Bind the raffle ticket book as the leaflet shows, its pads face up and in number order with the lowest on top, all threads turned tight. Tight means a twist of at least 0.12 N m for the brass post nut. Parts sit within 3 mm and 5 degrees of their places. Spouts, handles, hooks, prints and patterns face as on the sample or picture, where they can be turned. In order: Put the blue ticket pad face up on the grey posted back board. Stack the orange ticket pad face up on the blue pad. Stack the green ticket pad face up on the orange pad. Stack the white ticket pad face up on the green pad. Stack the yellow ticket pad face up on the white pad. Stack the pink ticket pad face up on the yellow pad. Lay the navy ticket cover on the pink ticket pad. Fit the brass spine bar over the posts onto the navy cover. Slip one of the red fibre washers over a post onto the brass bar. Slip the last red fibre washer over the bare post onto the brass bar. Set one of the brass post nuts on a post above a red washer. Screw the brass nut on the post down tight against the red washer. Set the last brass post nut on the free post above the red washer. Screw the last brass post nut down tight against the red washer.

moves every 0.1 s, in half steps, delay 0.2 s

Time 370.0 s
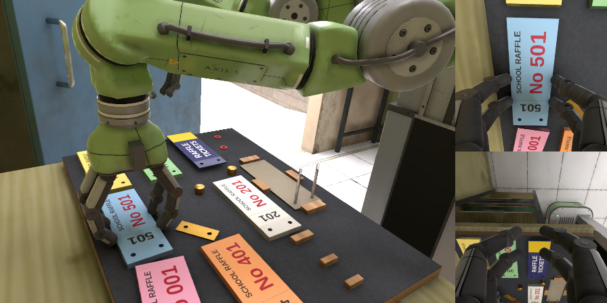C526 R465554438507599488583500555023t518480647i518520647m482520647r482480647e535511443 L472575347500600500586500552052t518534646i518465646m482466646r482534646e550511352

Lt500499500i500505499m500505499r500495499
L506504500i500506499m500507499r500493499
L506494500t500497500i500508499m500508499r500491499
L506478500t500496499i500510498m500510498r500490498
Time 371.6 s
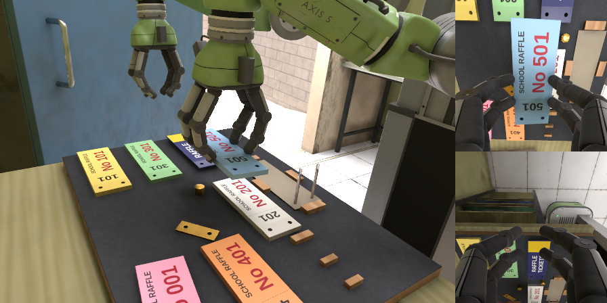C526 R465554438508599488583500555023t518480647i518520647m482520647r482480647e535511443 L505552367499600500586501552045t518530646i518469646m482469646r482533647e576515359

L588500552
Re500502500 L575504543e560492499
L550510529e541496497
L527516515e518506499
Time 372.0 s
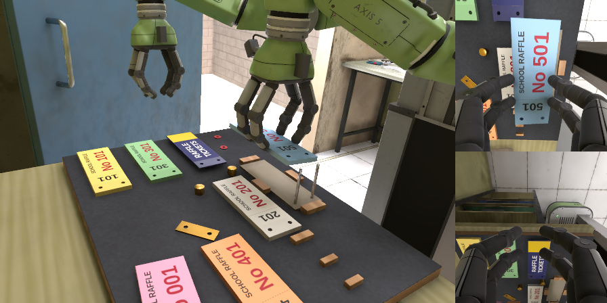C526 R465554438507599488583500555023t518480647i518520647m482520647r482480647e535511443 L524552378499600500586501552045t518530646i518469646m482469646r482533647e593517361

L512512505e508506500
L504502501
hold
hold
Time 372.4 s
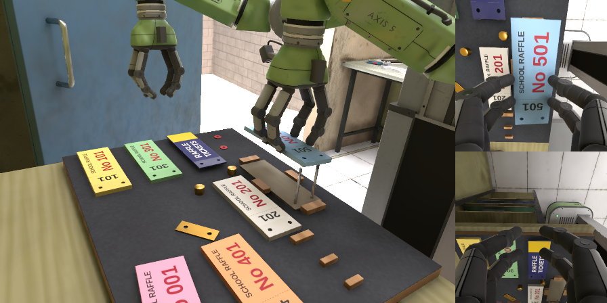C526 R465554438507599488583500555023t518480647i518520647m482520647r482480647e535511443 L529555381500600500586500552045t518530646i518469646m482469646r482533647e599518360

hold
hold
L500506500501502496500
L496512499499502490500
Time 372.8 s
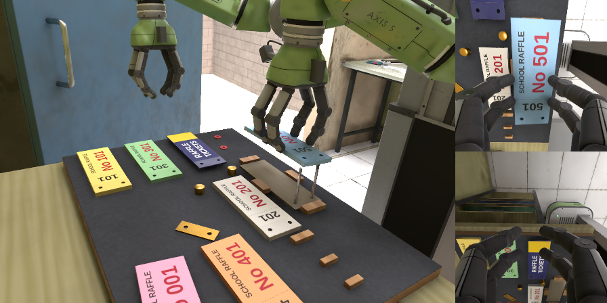C526 R465554438507599488583500555023t518480647i518520647m482520647r482480647e535511443 L529555381500600500586500552045t518530646i518469646m482469646r482533647e599517360

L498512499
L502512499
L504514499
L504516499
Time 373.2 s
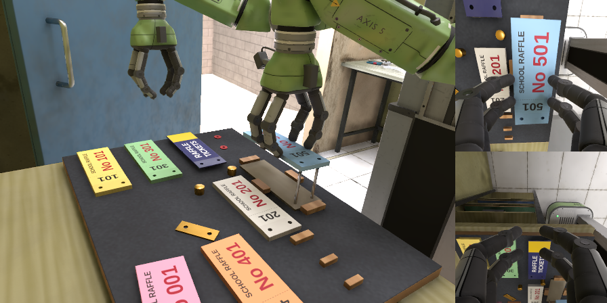C526 R465554438507599488583500555023t518480647i518520647m482520647r482480647e535511443 L529557381505600499586496551045t518530646i518469646m482469646r482533647e596517361

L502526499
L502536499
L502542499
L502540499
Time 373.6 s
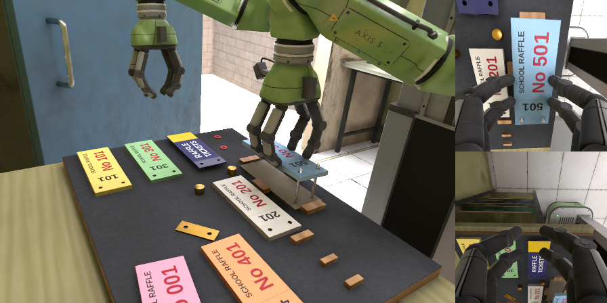C526 R465554438507599488583500555023t518480647i518520647m482520647r482480647e535511443 L529562381505600499586496551045t518530646i518469646m482469646r482533647e597520361

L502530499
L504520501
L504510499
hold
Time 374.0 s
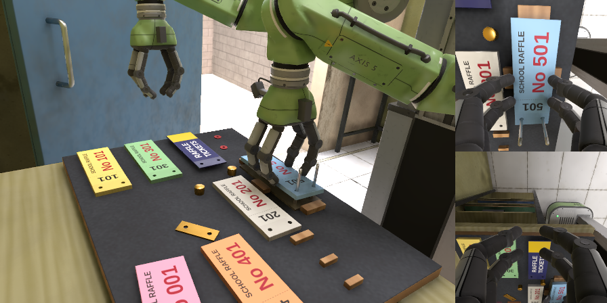C526 R465554438507599488583500555023t518480647i518520647m482520647r482480647e535511443 L529570381505600499586496551045t518530646i518469646m482469646r482533647e597525361

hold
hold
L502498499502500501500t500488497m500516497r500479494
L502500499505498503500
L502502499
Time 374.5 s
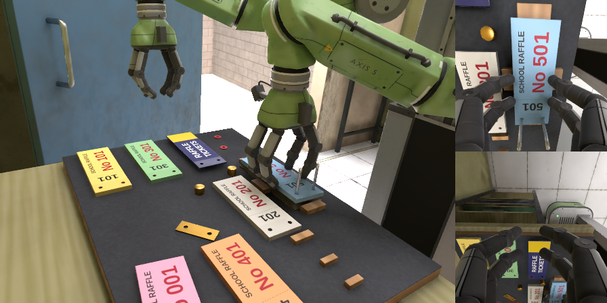C526 R465554438507599488583500555023t518480647i518520647m482520647r482480647e535511443 L529571381505600500586496551045t518530646i518469646m482469646r482533647e598526361

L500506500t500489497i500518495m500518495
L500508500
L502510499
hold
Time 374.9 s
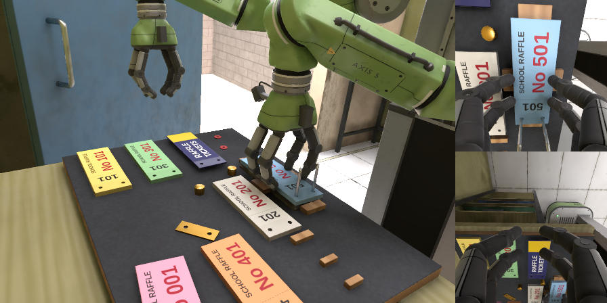C526 R465554438507599488583500555023t518480647i518520647m482520647r482480647e535511443 L529572381504600502586496551045t518530646i518470646m482470646r482533646e598527360

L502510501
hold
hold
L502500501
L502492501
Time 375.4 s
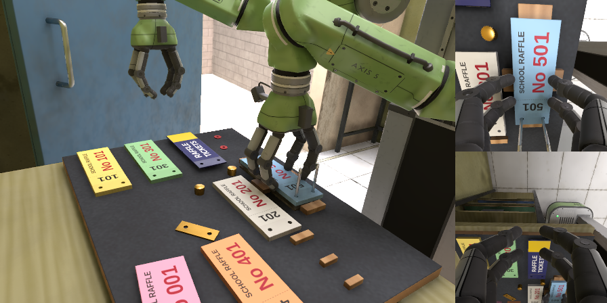C526 R465554438507599488583500555023t518480647i518520647m482520647r482480647e535511443 L528572381504600502586495551045t518530646i518470646m482470646r482533646e598527360

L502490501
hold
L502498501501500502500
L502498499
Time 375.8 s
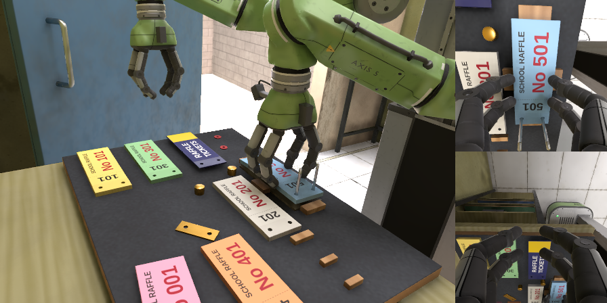C526 R465554438507599488583500555023t518480647i518520647m482520647r482480647e535511443 L528571381504600502586495552041t518529645i518472645m482472646r482532646e598527360

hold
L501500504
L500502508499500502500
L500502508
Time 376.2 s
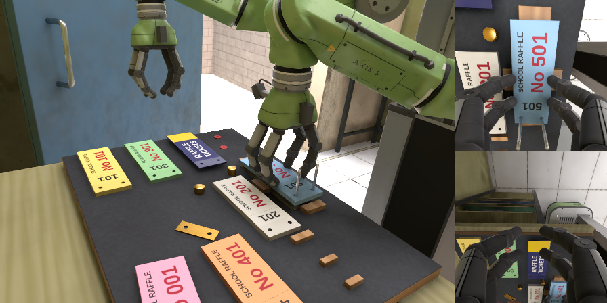C526 R465554438507599488583500555023t518480647i518520647m482520647r482480647e535511443 L528571381504600502586496552041t518529645i518472645m482472646r482532646e598527360

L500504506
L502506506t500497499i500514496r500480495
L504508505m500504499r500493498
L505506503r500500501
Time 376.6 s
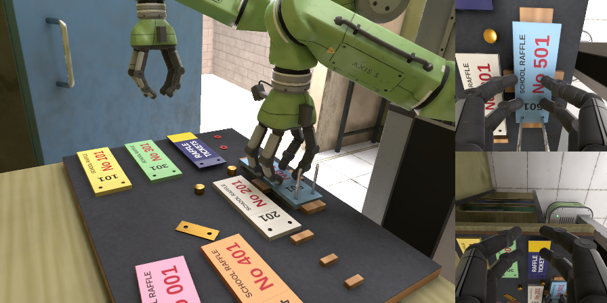C526 R465554438507599488583500555023t518480647i518520647m482520647r482480647e535511443 L528572382502600501585497552029t518520643i518474645m482484642r482517642e598528360

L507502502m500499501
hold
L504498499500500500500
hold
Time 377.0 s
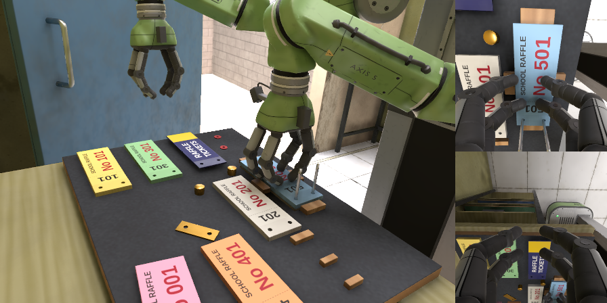C526 R465554438507599488583500555023t518480647i518520647m482520647r482480647e535511443 L528572382502600501585498552029t518520643i518475645m482486642r482514642e598528360

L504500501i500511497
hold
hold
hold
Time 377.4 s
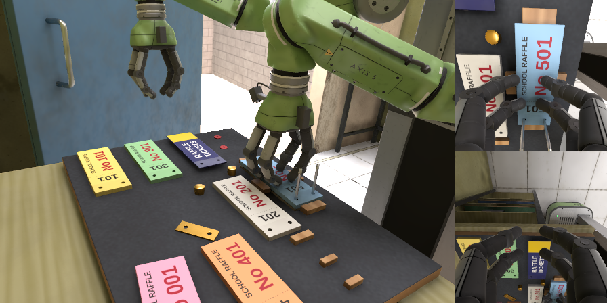C526 R465554438507599488583500555023t518480647i518520647m482520647r482480647e535511443 L527572381502600501585498552027t518520643i518477644m482485642r482515642e598528360

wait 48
Lt500503502i500506499m500497501r500503501
Lt500508503i500498501m500489503r500511503
Lt500513503i500491502m500482504r500518504
Lt500512502i500490502m500483503r500517503
Li500491501m500487502
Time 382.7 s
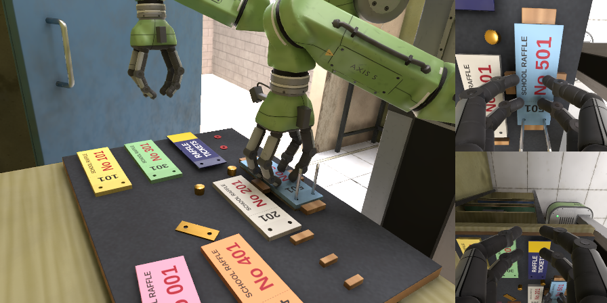C526 R465554438507599488583500555023t518480647i518520647m482520647r482480647e535511443 L527572382502600501585498552033t518524645i518475645m482480644r482520644e598528360

Lm500490502
Li500498500m500497500
Lt500501500i500498500m500498500r500505501
L504494501t500506500i500494500m500495500r500511501
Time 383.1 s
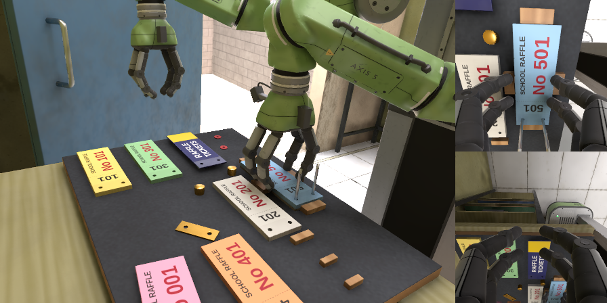C526 R465554438507599488583500555023t518480647i518520647m482520647r482480647e535511443 L528572382502600501585497552052t518534646i518466647m482465647r482532646e598528360

L504484501r500512501
L504466501499500502500r500507500
L504448501r500501500
L506440500499500502500r500498500
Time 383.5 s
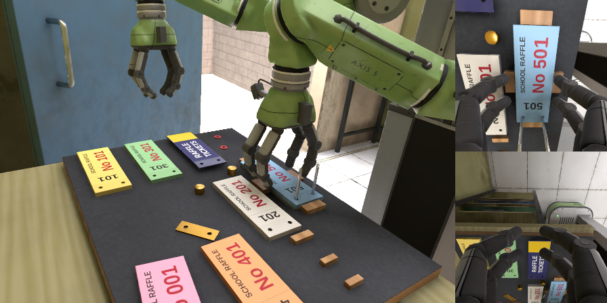C526 R465554438507599488583500555023t518480647i518520647m482520647r482480647e535511443 L528570382502600501585498552062t518539646i518461647m482461647r482542647e598528361

L506440500
L504452501
L502470501500500500500
L504486501
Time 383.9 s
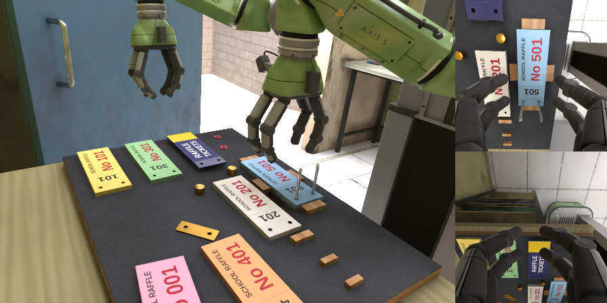C526 R465554438507599488583500555023t518480647i518520647m482520647r482480647e535511443 L528558382500600500585499552063t518540646i518460646m482460647r482541647e598522361

L504494499
hold
hold
L500496492t500498500i500502500m500502500r500498500
L494492479t500497500i500505500m500505499r500495499
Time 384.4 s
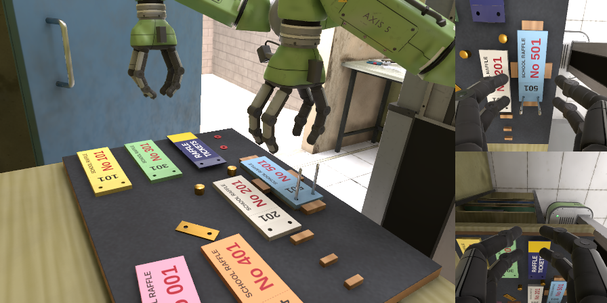C526 R465554438507599488583500555023t518480647i518520647m482520647r482480647e535511443 L529555382501600500585499552063t518540646i518460646m482460647r482541647e598519361

L488494458t500485498i500521496m500522496r500479496
L480498437t500498500i500502500m500502500r500497500
L473508420
L471518413499500502500
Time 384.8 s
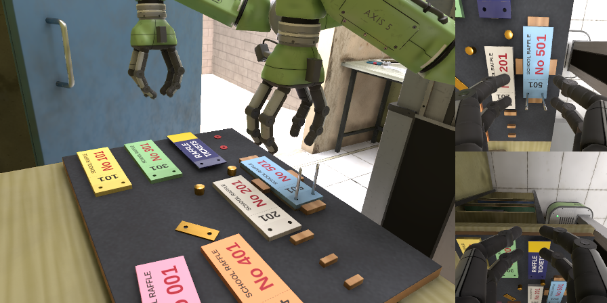C526 R465554438507599488583500555023t518480647i518520647m482520647r482480647e535511443 L527554378501600500585499552053t518536646i518466646m482466646r482535646e597518360

L478538431e492516488
L488552458
L496546480
L500530494
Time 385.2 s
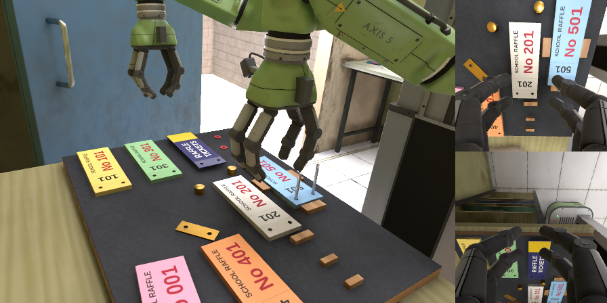C526 R465554438507599488583500555023t518480647i518520647m482520647r482480647e535511443 L520559361500600501585499552056t518536646i518464646m482464647r482536647e594519357

L502514499
L504504501
hold
hold
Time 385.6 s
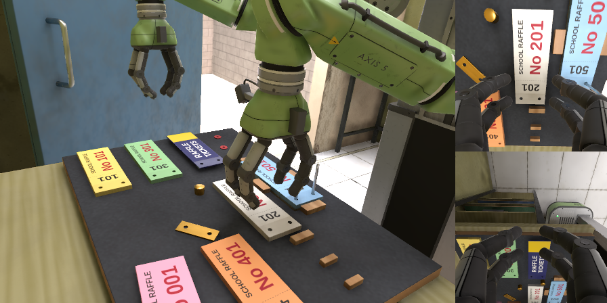C526 R465554438507599488583500555023t518480647i518520647m482520647r482480647e535511443 L519566359500600500585500552056t518536646i518464646m482464647r482536647e594523357

L502508499t500498500i500502500m500502500r500498500
L502520499t500496500i500506499m500506499r500494499
L502528499t500498500i500502500m500502500r500498500
L502532499t500496499i500507499m500507499r500493499
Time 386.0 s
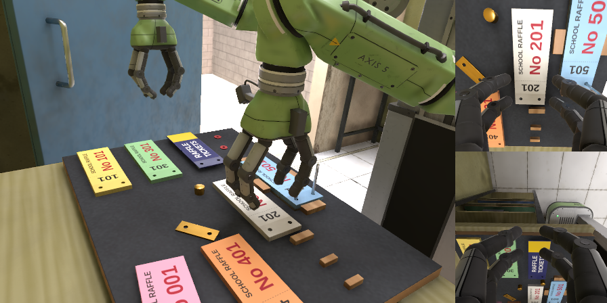C526 R465554438507599488583500555023t518480647i518520647m482520647r482480647e535511443 L520567359500600500586500552056t518536646i518464646m482464647r482536647e594524357

L502528499t500501500i500499500m500499500r500501500
L504520501t500501500
L504510501i500497501m500497501
L504508501m500497501r500504501
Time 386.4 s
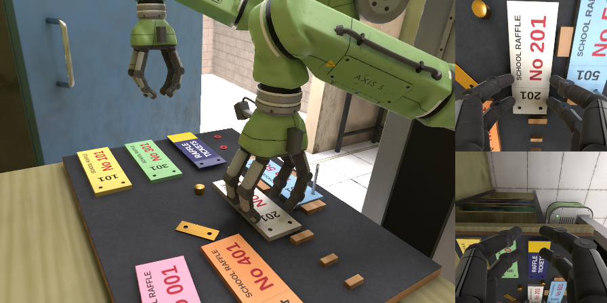C526 R465554438507599488583500555023t518480647i518520647m482520647r482480647e535511443 L519573359500600500586500552047t518532646i518469646m482469646r482530646e595527357

Lt500496501i500504501m500504501r500496501
Lt500496500r500496501
Lt500495500i500505500r500501500
Lt500501500i500506500m500504501r500501500
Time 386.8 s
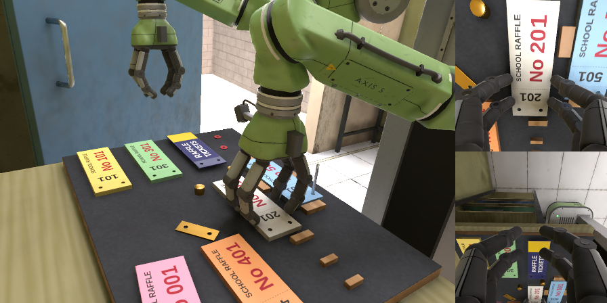C526 R465554438507599488583500555023t518480647i518520647m482520647r482480647e535511443 L519574359499600499585501552050t518534646i518467647m482469646r482533646e595527357

hold
Li500506500m500505501
Li500506500m500505500
Li500506500m500505500
Li500506500m500506500
Li500502500
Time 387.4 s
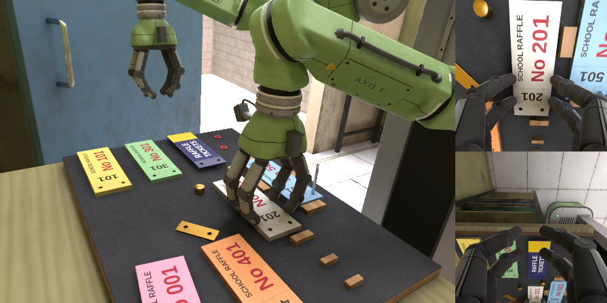C526 R465554438507599488583500555023t518480647i518520647m482520647r482480647e535511443 L519573359499600499585502552046t518534647i518472647m482472647r482534647e595527357

Lt500496499i500507498m500506499r500494499
Lt500490498i500515496m500514496r500485497
Lt500484496i500523492m500522493r500477494
Lt500486496i500524491m500523492r500478494
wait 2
L501508498
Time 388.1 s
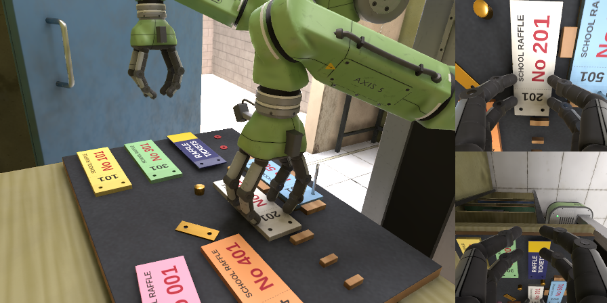C526 R465554438507599488583500555023t518480647i518520647m482520647r482480647e535511443 L519573359499600499585501552041t518529646i518473647m482472647r482532646e595527357

L494508493
L489508491
L486508487
hold
hold
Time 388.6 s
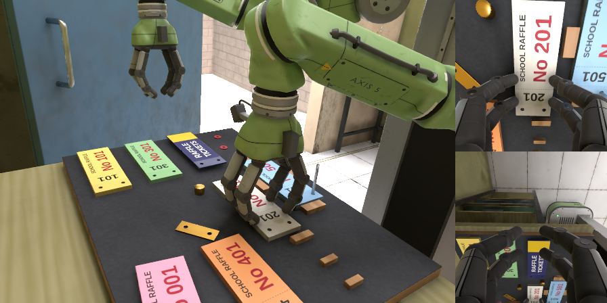C526 R465554438507599488583500555023t518480647i518520647m482520647r482480647e535511443 L518574358500600500585500552041t518532646i518475646m482474646r482534646e593527357

hold
hold
Li500521493
Lt500489498i500513496m500512496r500481496
Lt500499500i500498500m500498500r500494500
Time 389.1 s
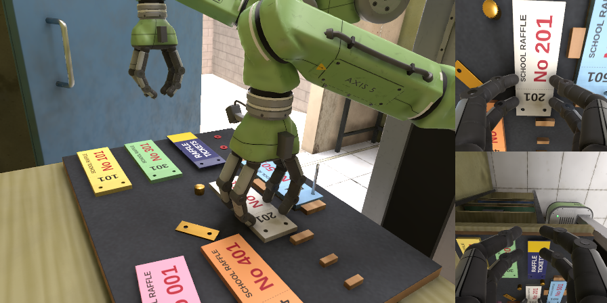C526 R465554438507599488583500555023t518480647i518520647m482520647r482480647e535511443 L516574357500600500585500552041t518532646i518475646m482475646r482535646e591527357

Lt500505501i500488501m500488501r500502501
Lt500506501i500486501m500486501r500504501
Lt500507501i500484501m500486501
Lt500507500i500493500m500494500r500503500
Li500498500
Lt500507500i500499500m500499500r500503501
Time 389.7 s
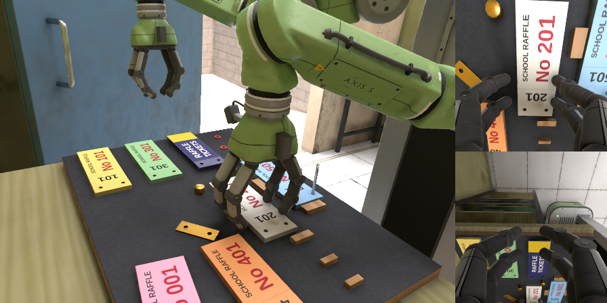C526 R465554438507599488583500555023t518480647i518520647m482520647r482480647e535511443 L516574357500600500585499552058t518536647i518461647m482462647r482538646e591527357

L506500500t500507500r500504501
L506492498
L504480499t500502500m500499500
L502468499t500498500r500501500
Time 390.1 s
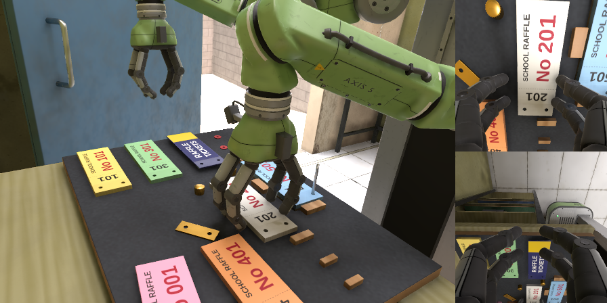C526 R465554438507599488583500555023t518480647i518520647m482520647r482480647e535511443 L516573357500600500585499552067t518543647i518460647m482461647r482540646e591527357

L502470499t500496500r500499500
L504478501r500498500
hold
L502496499
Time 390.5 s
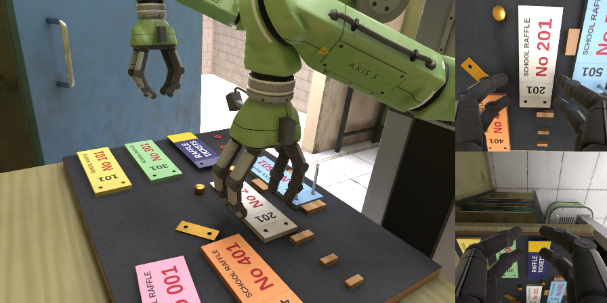C526 R465554438507599488583500555023t518480647i518520647m482520647r482480647e535511443 L516568357500600500585500552066t518542647i518460647m482460647r482542647e591525357

hold
hold
L501504504500502500500
L501510510
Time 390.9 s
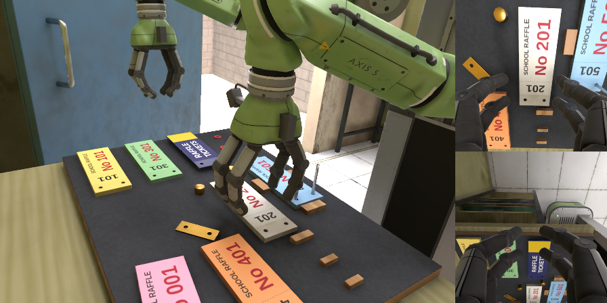C526 R465554438507599488583500555023t518480647i518520647m482520647r482480647e535511443 L516567357500600500585500552065t518541647i518460647m482460647r482541647e591524357

L503516516
L503520518
L502520514
L502520506
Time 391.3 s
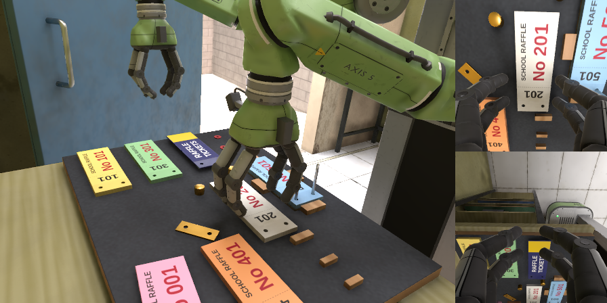C526 R465554438507599488583500555023t518480647i518520647m482520647r482480647e535511443 L516570359500600500586500551065t518541647i518460647m482460647r482541647e591525357

L502518501
L501514498
L499506496
L494502493
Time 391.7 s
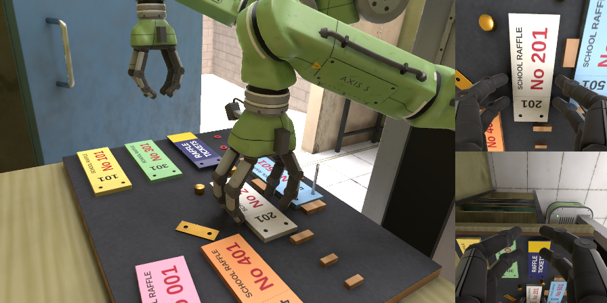C526 R465554438507599488583500555023t518480647i518520647m482520647r482480647e535511443 L516574361500600500586500551065t518541647i518460647m482460647r482541647e591527357

L489498491500502500500
L489494491
L494480495
L502466499
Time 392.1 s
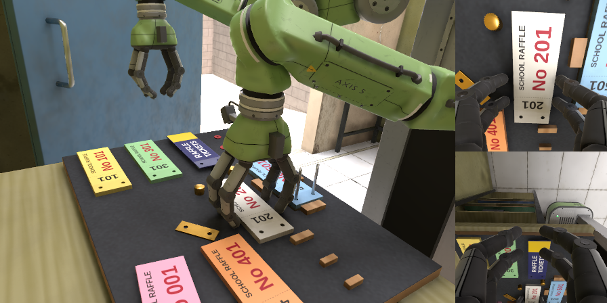C526 R465554438507599488583500555023t518480647i518520647m482520647r482480647e535511443 L514575359500600500586500550065t518541647i518460647m482460647r482541647e590527357

L504464501
L504472501
hold
L502494499
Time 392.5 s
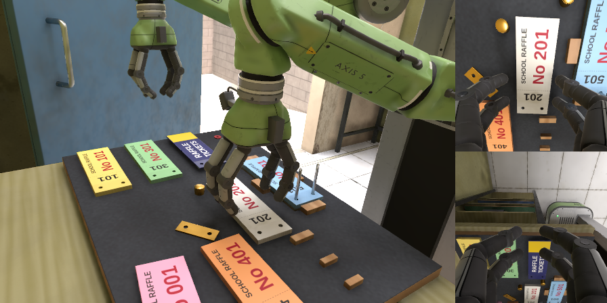C526 R465554438507599488583500555023t518480647i518520647m482520647r482480647e535511443 L513568359500600500586500550065t518541647i518460647m482460647r482541647e588525357

L502498499
hold
L502498499
L504488499
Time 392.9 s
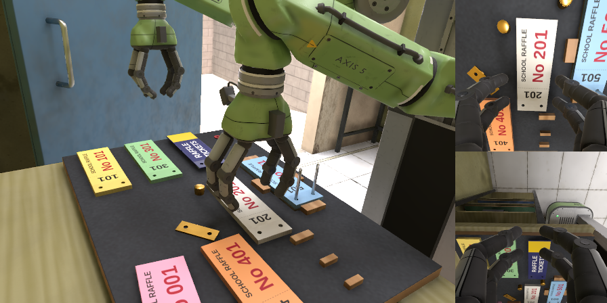C526 R465554438507599488583500555023t518480647i518520647m482520647r482480647e535511443 L513567359500600500586500550065t518541647i518460647m482460647r482541647e588524357

L504474499
L503452497
L503436489
L503448453
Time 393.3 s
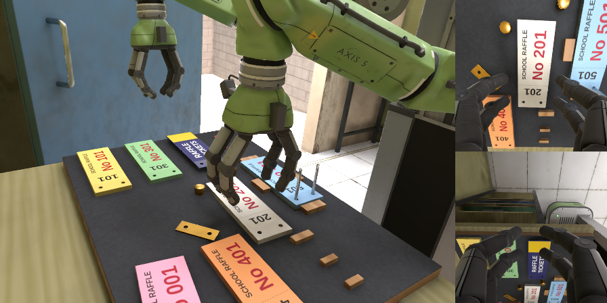C526 R465554438507599488583500555023t518480647i518520647m482520647r482480647e535511443 L513563359500600500586500550065t518541647i518460647m482460647r482541647e588523357

L505470415
L507488394
L506498390e492486471
L506506390e491492469
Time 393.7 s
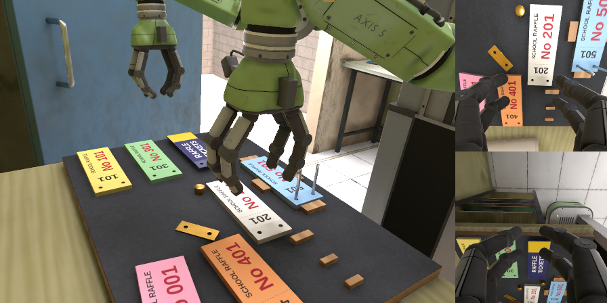C526 R465554438507599488583500555023t518480647i518520647m482520647r482480647e535511443 L514554347500600500586500550065t518541647i518460647m482460647r482541647e586516355

L506516398e489500470
L505538424e493514477
L503552453
L504548478
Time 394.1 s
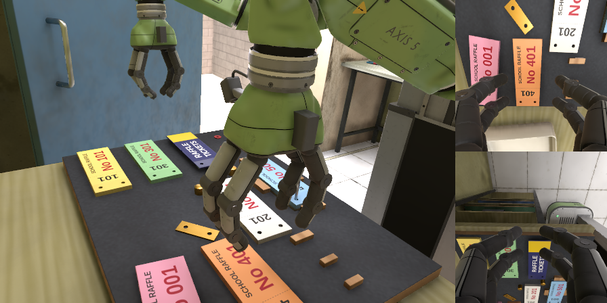C526 R465554438507599488583500555023t518480647i518520647m482520647r482480647e535511443 L514557324500600501586499550065t518541647i518460647m482460647r482541647e585515348

L502530493
L502514499
L502504501
hold
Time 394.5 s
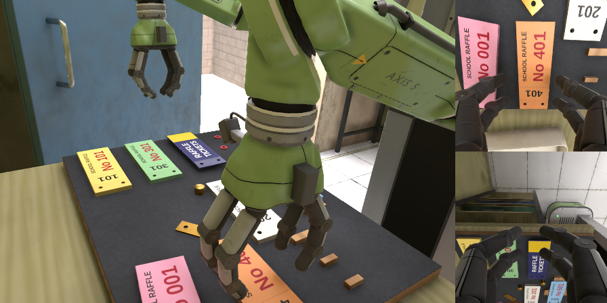C526 R465554438507599488583500555023t518480647i518520647m482520647r482480647e535511443 L514566320500600500586499550065t518541647i518460647m482460647r482541647e584519346

hold
L505508503
L506520507500498500500
L507528508
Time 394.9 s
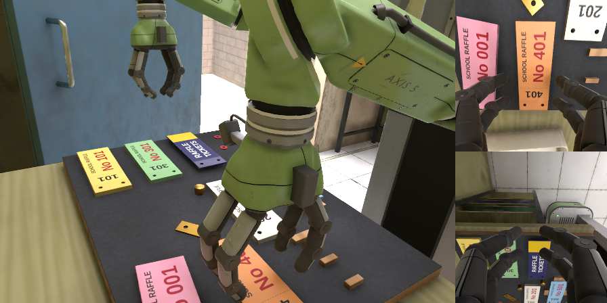C526 R465554438507599488583500555023t518480647i518520647m482520647r482480647e535511443 L514566320500600500586500550065t518541647i518460647m482460647r482541647e585520346

L506532507500498500500
L506528505
L502522501
L502512499
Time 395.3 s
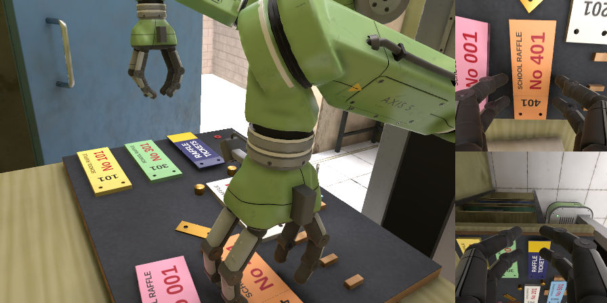C526 R465554438507599488583500555023t518480647i518520647m482520647r482480647e535511443 L515573321501600500586500552065t518541647i518460647m482460647r482541647e586523347

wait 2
Lt500497500i500503500m500503500r500497500
Lt500495500i500505500m500505500r500495500
Lt500495500
Lt500495500i500505500m500505500r500495500
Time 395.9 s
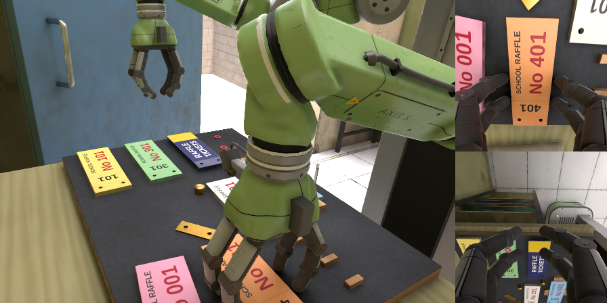C526 R465554438507599488583500555023t518480647i518520647m482520647r482480647e535511443 L515575321500600500586500552062t518539647i518461647m482461647r482540647e586524347

Lt500495500i500505500m500505500r500495500
Lt500497499i500504499r500496499
Lt500492499i500513498m500513498r500487498
Lt500486497i500521495m500521495r500479495
Lt500484496i500523494m500523494r500477494
hold
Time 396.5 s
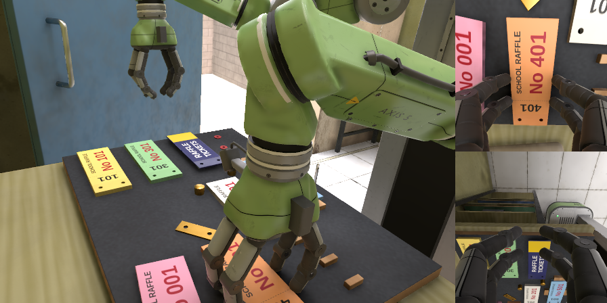C526 R465554438507599488583500555023t518480647i518520647m482520647r482480647e535511443 L515575321500600500586500552055t518535646i518464647m482465647r482536647e586524347

Lt500488497i500517496m500517496r500482496
Lt500494499i500510498m500509498r500491498
Li500505499m500505499r500494499
L504504501i500506499m500506499r500492499
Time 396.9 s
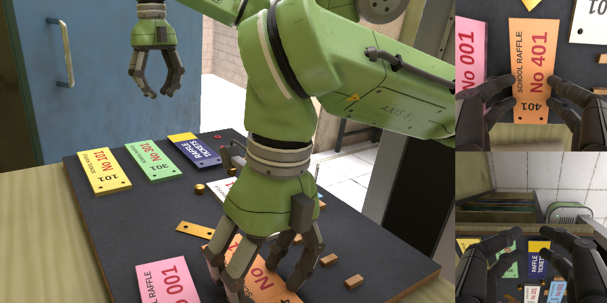C526 R465554438507599488583500555023t518480647i518520647m482520647r482480647e535511443 L515574321500600500586500552041t518528645i518471645m482471645r482531646e586524347

L504496501t500497500i500508499m500508499r500490499
L504482501i500509498m500509498r500489498
L502454501t500495499i500510498m500511498r500487497
L504432505i500511497m500512497r500486496
L509418522t500493498i500513497m500513497r500484496
